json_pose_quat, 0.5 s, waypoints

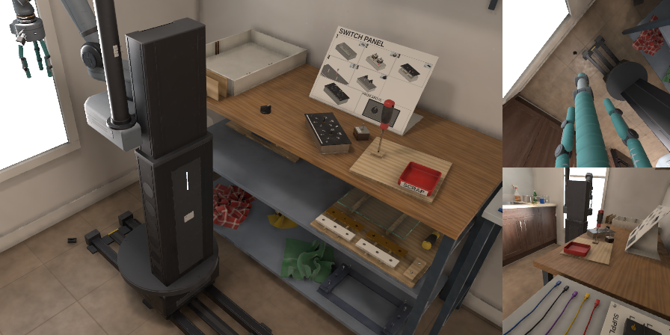R 532 153 953, 1 0 -100, -3 -100 0, 70. Base. Camera -1155 783 1745, 53 -60 -60, -72 -69 5
{"arm": {"position": [0.532, 0.153, 0.953], "rotation": [0.002, -1.000, 0.017, -0.004], "gripper": 0.070}, "base": [0.000, 0.000, 0.000]}

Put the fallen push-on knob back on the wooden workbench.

{"arm": {"position": [0.532, 0.153, 0.826]}}
